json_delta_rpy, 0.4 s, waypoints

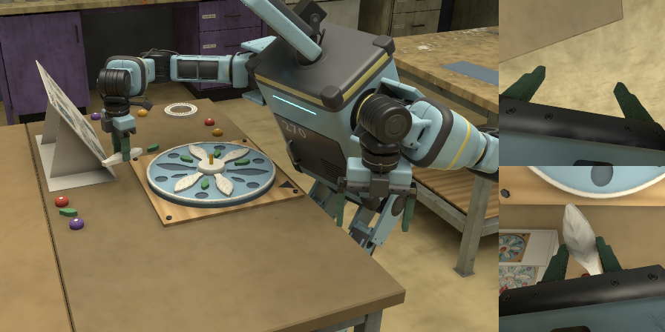R 544 -290 116, 0 0 -100, 3 100 0, 44. L 422 496 243, 0 0 -100, -69 72 0, 110. Base. Camera 1188 1075 835, -56 -69 -46, -78 62 1

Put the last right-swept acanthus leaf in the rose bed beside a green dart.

{"right": {"position": {"x": -46.6, "y": 5.7, "z": 3.8}, "rotation": {"roll": -0.2, "pitch": 0.1, "yaw": 36.3}, "grip": 0.36}, "left": {"position": {"x": -0.3, "y": 0.1, "z": 0.1}}}
